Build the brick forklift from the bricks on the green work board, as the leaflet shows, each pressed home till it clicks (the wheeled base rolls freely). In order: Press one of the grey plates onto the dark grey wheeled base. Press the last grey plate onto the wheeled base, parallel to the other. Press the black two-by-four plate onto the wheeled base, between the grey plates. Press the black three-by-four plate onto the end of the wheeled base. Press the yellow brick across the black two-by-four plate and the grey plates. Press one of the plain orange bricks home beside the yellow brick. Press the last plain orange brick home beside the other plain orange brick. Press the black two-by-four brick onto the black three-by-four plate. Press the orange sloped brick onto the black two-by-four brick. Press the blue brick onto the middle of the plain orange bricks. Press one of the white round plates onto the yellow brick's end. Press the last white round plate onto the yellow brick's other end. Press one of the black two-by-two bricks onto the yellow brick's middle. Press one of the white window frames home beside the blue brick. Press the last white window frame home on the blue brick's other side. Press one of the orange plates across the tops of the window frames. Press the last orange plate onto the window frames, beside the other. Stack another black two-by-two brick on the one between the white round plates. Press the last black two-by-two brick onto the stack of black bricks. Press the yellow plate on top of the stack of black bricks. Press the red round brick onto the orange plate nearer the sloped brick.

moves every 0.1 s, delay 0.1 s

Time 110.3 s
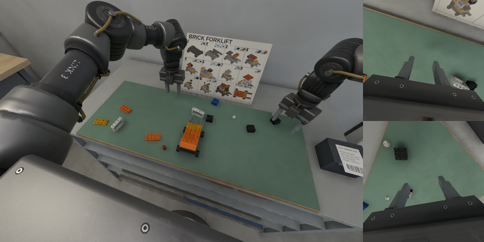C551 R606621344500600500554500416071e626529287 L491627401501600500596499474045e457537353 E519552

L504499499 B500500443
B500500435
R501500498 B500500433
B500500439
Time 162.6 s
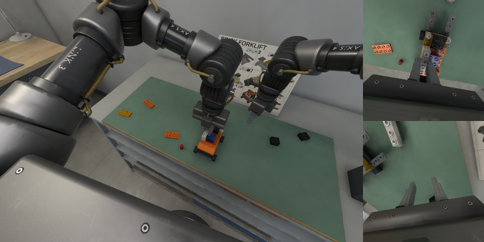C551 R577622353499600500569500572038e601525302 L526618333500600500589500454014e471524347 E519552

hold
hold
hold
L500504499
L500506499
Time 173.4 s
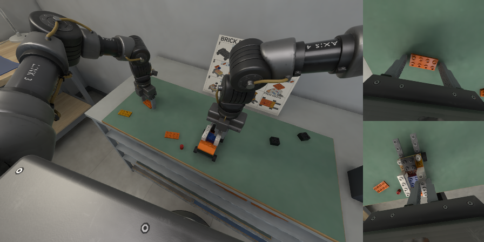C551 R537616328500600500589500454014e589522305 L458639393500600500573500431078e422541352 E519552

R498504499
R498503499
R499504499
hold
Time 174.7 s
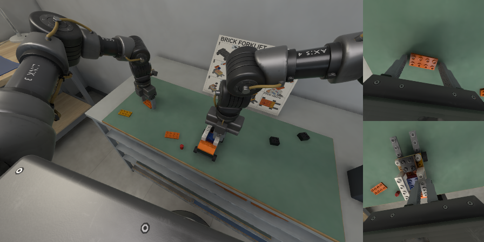C551 R537619328500600500589500454014e588524307 L458639393500600500573500431078e422541352 E519552

hold
R501503500 L500500501500500500460
R501500500500500501500 L500500501500500500460
L500500501500500500460
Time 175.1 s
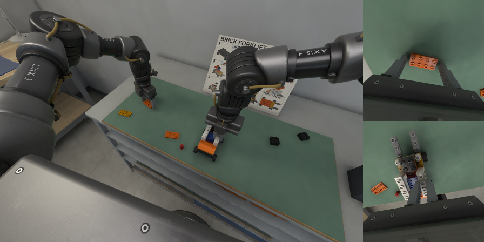C551 R537619328500600500589500454014e588524306 L458639393500600500573500431070e422541352 E519552

R500500500500500500510
R500500499500500500508 L501499499500500500460
L500500499500500500490
R500500500 L500500500500500500490
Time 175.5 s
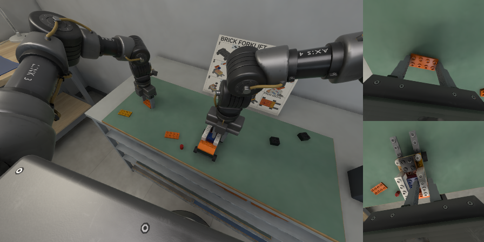C551 R537619327500600500589500454022e588524306 L458639393500600500573500431063e422541352 E519552

L500500500500500500490
hold
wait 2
L500500500
hold
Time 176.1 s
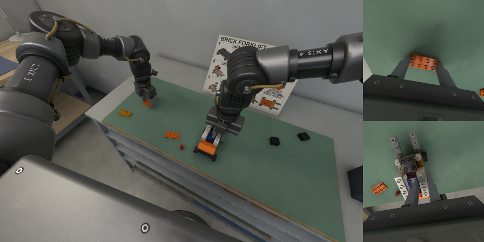C551 R537619328500600500589500454022e588524306 L458639393500600500573500431063e421541352 E519552

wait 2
R501491500500499500500 L503492497
R504483500500497500523 L508484494500499500500
R516475502500495500500 L519476485500497500500
R530476503500493500500e523478485 L530474476500496500500
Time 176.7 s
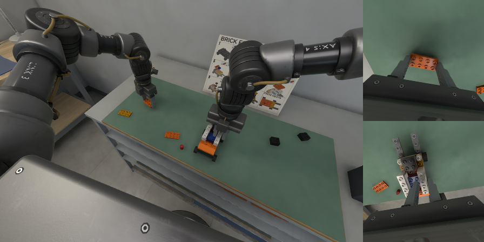C551 R540612328500600500591500458039e591520304 L462633389500600500574500433063e422538351 E519552

R546485505500491500500 L540473468500495500500
R557498507500490500500 L546474465500495500500
R562507507499491500500 L548475464500495500500
R561509508500491500500 L547477464499496500500e527484501
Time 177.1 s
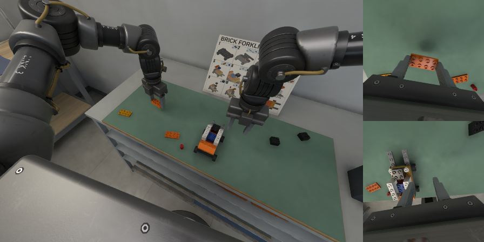C551 R558611331500600500595500468045e604517298 L477624378500600501578500437063e426532352 E519552

R560510508500491500500 L547478463499496500500e531482500
R560509508500490500500 L547478462499496500500e534482499
R561509507500491500500 L548479462500495500500e539479497
R561509507500491500500 L548481461500495500500e542479495
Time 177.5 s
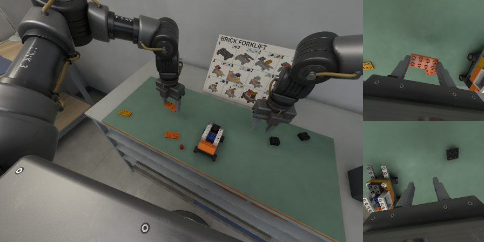C551 R584615334499600500598501482045e618519291 L497615362500600501582500443063e439525351 E519552

R560510507500491500500 L548483462500495500500
R561510508500490499500 L549486461499496500500
R561509509501490499500 L549490461499496500500
R560509509501491499500e518514489 L550495461499495500500
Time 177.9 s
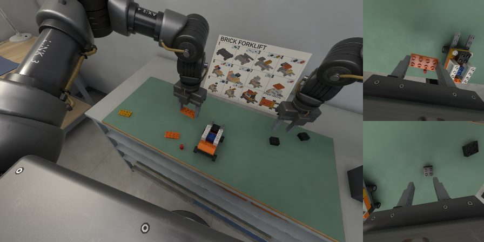C551 R604618337500600499600500493045e626522285 L514611349500600500585500447063e456520349 E519552

R561510508501491500500e517519490 L548499463500495500500e549498488
R560511507500491500500e514521494 L544502466500495500500e546492484
R556513507500490500500e508519498 L533505474500496500500e536492485
R548515506500490499500e505521501 L522507482500497499500e523499491
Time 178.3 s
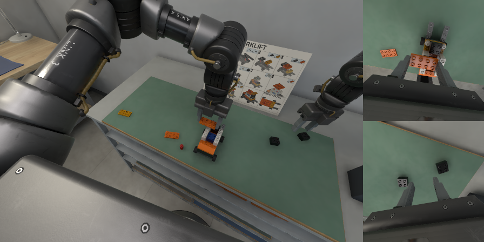C551 R627622340499600500600501505045e631530283 L530611336499600500588501453063e474518344 E519552

R534517505500492499500e502521503 L510506491
R520515504500494499500
R508510502
hold
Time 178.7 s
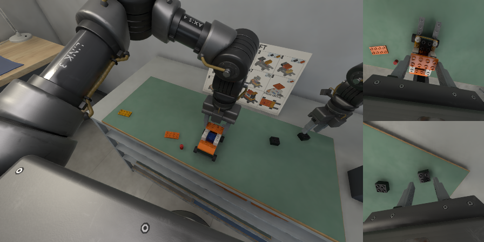C551 R637628341500600499599500514045e631536284 L533612334500600500589500454063e477519342 E519552

hold
hold
hold
R500500501
hold
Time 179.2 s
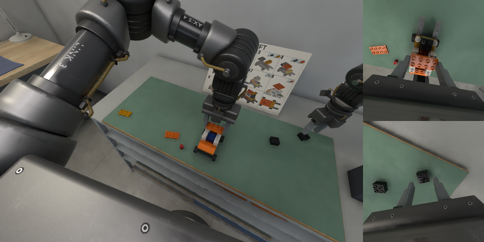C551 R637628341500600500599500514045e631536284 L533612334500600500589500454063e477519343 E519552

L499500500
hold
L499500500
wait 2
L500502501
L500504501
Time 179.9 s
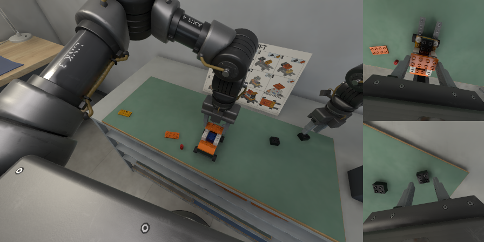C551 R638628341500600500599500514045e631536284 L533612334500600500589500454063e477519343 E519552

L500506500
L500506500
L500504500
hold
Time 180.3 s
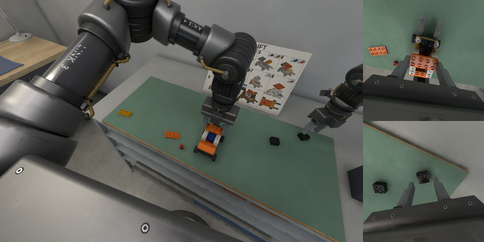C551 R638628341500600500599500514045e631536284 L533614334500600500589500454063e477520343 E519552

hold
hold
hold
hold
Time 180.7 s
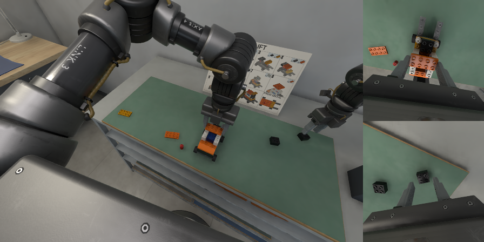C551 R638628341500600500599500514045e631536284 L533614334500600500589500454063e477520343 E519552

hold
hold
L500499500
L500497500
L501496500
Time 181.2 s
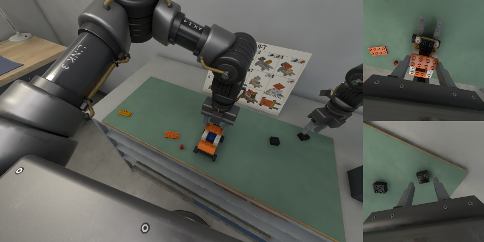C551 R638628341500600500599500514045e631536284 L533614334500600500589500454063e477520343 E519552

hold
L500501499
L500505499
hold
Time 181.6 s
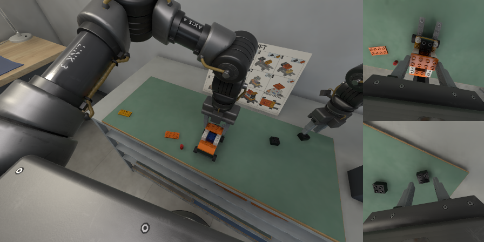C551 R638628341500600500599500514045e631536284 L533614334500600500589500454063e477520343 E519552

hold
hold
hold
L499503500
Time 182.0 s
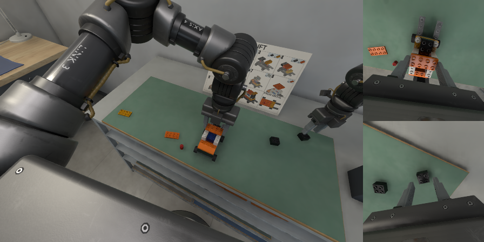C551 R638628341500600500599500514045e631536284 L533615334500600500589500454063e477521343 E519552

L499505500
L499507500
L500509500499500501500
R500501501500499500500
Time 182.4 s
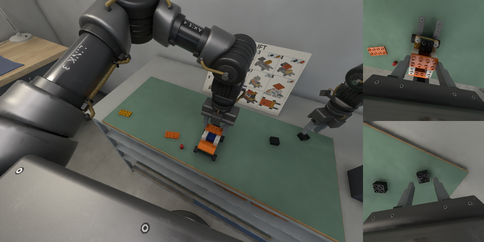C551 R638628341500600500599500514045e631536285 L533615334500600500589500454063e478522344 E519552

hold
hold
hold
hold
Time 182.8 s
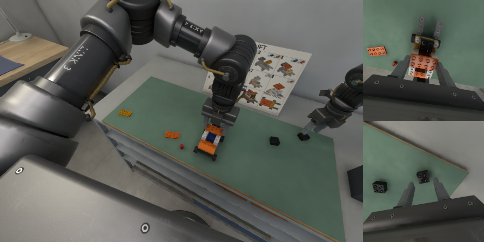C551 R638628341500600500599500515045e632536284 L533615334500600500589500454063e478522344 E519552

L499503500500500500500
L499501500
hold
L500500501500500500510
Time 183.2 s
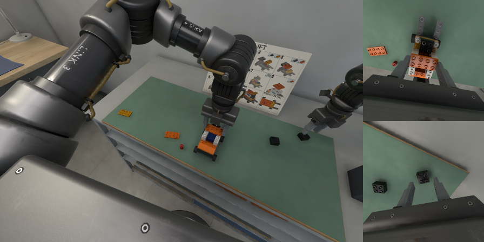C551 R637628341500600500599500515045e631536284 L533615334500600500589500454063e477521343 E519552

L500500500500500500508
hold
hold
hold
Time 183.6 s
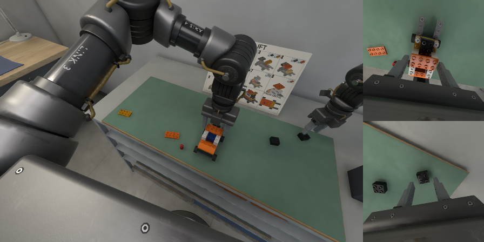C551 R638628341500600500599500515045e631536284 L533615334500600500589500454071e478521343 E519552

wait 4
L500500499
hold
hold
hold
L499492500
L496484501
L483480504500497500500
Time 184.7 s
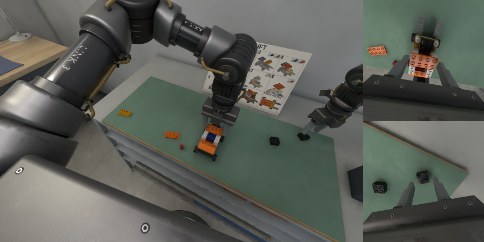C551 R637628341500600500599500515045e631536284 L533613334500600500589500454071e477520343 E519552

L467484507500494500507
R499499500 L452490510500492500500
L444495512500491500500
L441501513500491500500e444498511
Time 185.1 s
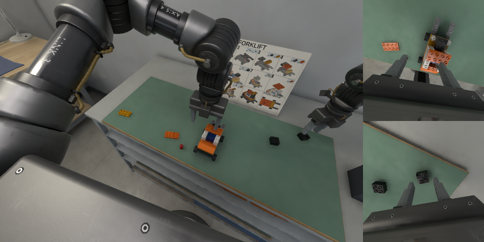C551 R637628341500600500599500515045e631536284 L515608338500600500593500464078e461516347 E519552

L442507512500491500500e445501508
L447517511500492501500
L453528509500492501500
L465537507500492501500
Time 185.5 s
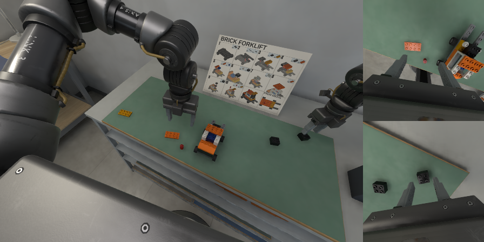C551 R638628341500600500599500515045e631536284 L497614342500600500596500473078e442520350 E519552

L477542505500491500500
L489537503500492500500
L496527501500494500500
L499513500
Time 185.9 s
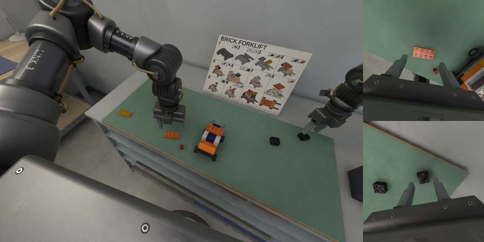C551 R638628341500600500599500515045e631536284 L491628343500600500599500483078e437531352 E519552

L500505499
hold
hold
L500505500
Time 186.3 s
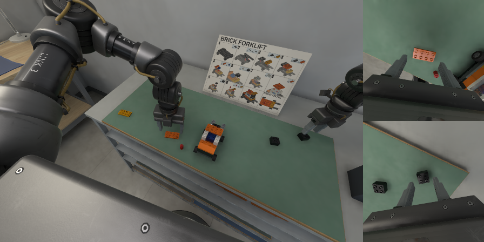C551 R638628341500600500599500515045e631536284 L491629343500600500599500484078e438532353 E519552

L500511500
L501518500
L501521501
L501520501500499500500e505513502
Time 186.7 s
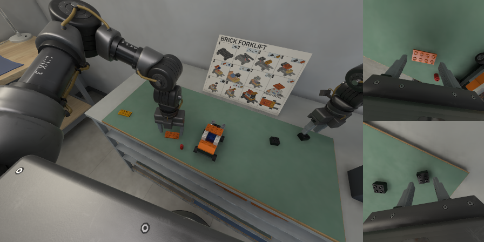C551 R637628341500600500599500515045e631536284 L491636343500600500599500484078e439536354 E519552

L500516501e505509501
L500509500
hold
hold
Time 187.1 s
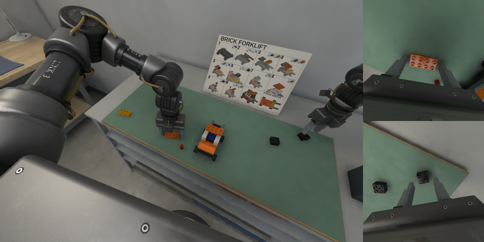C551 R637628341500600500599500515045e631536284 L491639343500600500599500484078e440539354 E519552

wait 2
L500500500500500500460
L500500500500500500460
L500500500500500500460
L500500500500500500460
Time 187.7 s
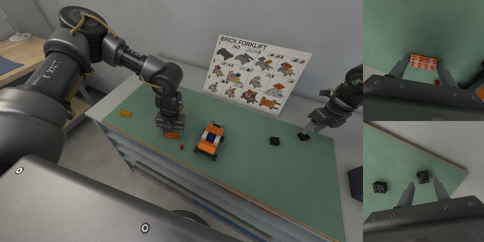C551 R637628341500600500599500515045e631536284 L491639343500600500599500484063e440539354 E519552

L500500500500500500490
L499500500500500500490
L499500500500500500490
hold
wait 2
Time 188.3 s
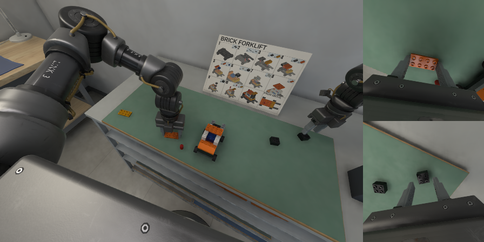C551 R637628341500600500599500515045e631536284 L491639343500600500599500484063e440539354 E519552

hold
L501491499500501500500
L503482499500502500500
L508469497500505500500
L515462493500507500500
L525456489500508500500
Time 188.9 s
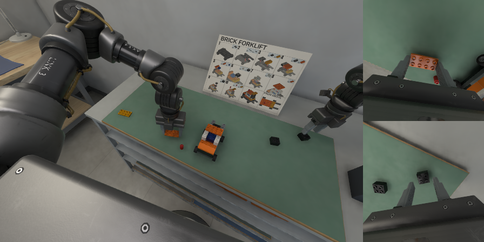C551 R638628341500600500599500515045e632536284 L494629342500600500598500479063e441532353 E519552

L533456485500508500500
L539458483500508500500
L542460482499508500500e539468486
L545465481499508500500
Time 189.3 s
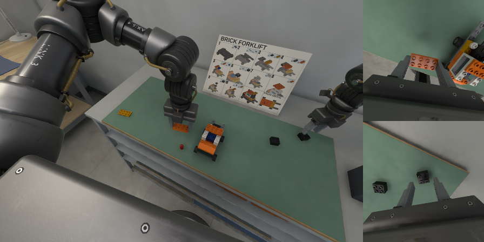C551 R637628341500600500599500515045e631536284 L505615337500600501595500470063e453520349 E519552

L547471480500508500500
L547487479500508500500
L542502482500508500500
L531513487500507500500
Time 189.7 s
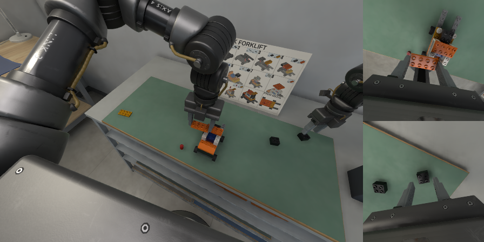C551 R637628341500600500599500515045e631536284 L523606330500600500592500460063e470515344 E519552

L517516493500506499500
L506512497
hold
L500500500500500500500
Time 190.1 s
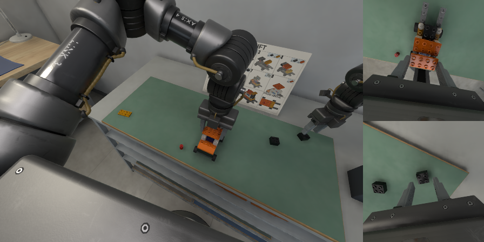C551 R637628341500600500599500515045e631536284 L529611327500600500589500454063e475518343 E519552

hold
hold
R500510500 L500505500
R499519500 L500509500
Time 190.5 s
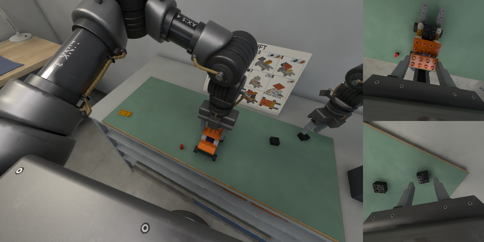C551 R637629341500600500599500515045e631536284 L529611327500600500589500454063e475518343 E519552

R499526500500501500500e503522501 L500509499
R500524500e502522501 L500505500
R500516499 L500503500
L500503500
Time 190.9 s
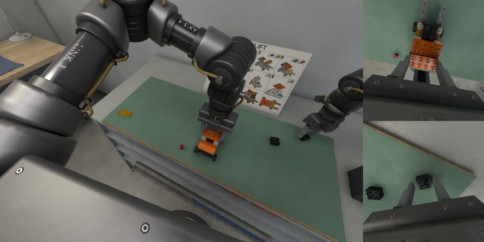C551 R637637341500600500599500514045e631544285 L530614327500600500589500454063e476520343 E519552

hold
L499502500
hold
hold
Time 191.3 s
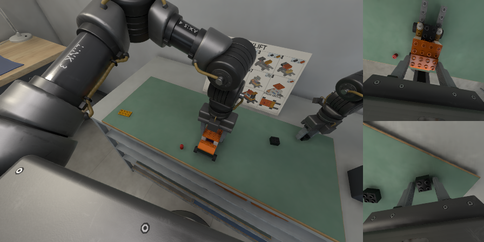C551 R637638341500600500599500514045e632544285 L530614327500600500589500454063e476521344 E519552

hold
hold
hold
hold
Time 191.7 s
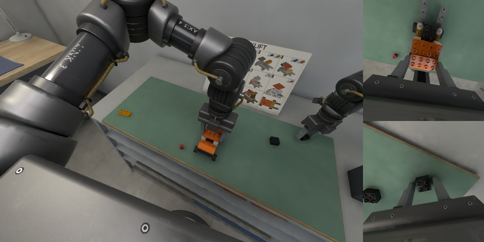C551 R637638341500600500599500514045e632544285 L530614327500600500589500454063e476521344 E519552

L499502501
hold
hold
hold
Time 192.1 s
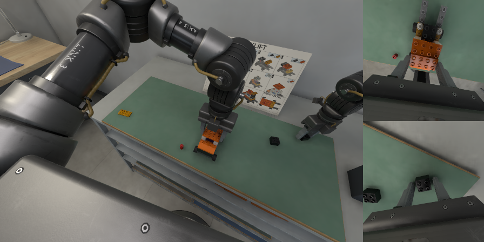C551 R637638341500600500599500514045e632544285 L530614327500600500589500454063e476521344 E519552

L499499500
L499497500
L499496500
R500500500 L499498500
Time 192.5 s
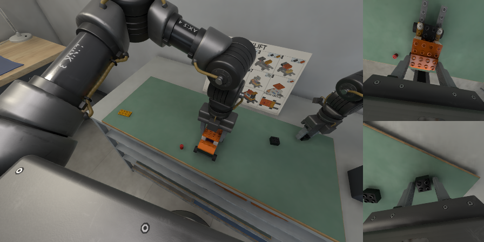C551 R637638341500600500599500514045e632544285 L530614327500600500589500454063e476520344 E519552

L499502500
L500505500
hold
hold
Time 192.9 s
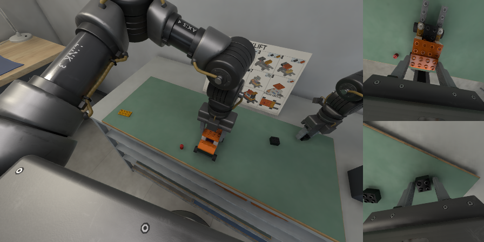C551 R637638341500600500599500514045e632544285 L529614327500600500589500454063e476521344 E519552

hold
hold
hold
hold
